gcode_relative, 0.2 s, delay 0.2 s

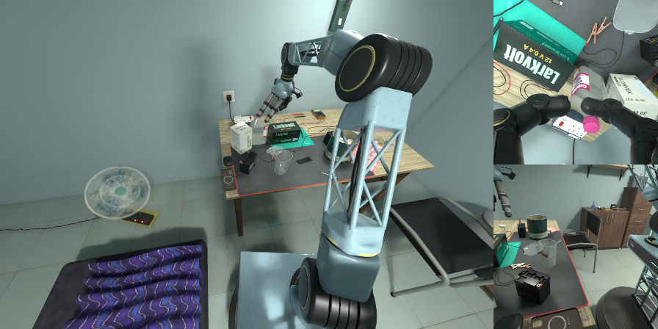R 857 59 1017, 11 7 -99, -67 74 -2, 11, tips 0 -18 158, 30 125 157, 0 16 160, -30 122 160. Base. Head 2 48. Camera 19 206 1497, 67 2 -74, 3 -100 0

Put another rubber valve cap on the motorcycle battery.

G91 G1 X-22.3 Y-46.4 Z-13.4 A2.8 B-2.6 C-11.3 S11.3
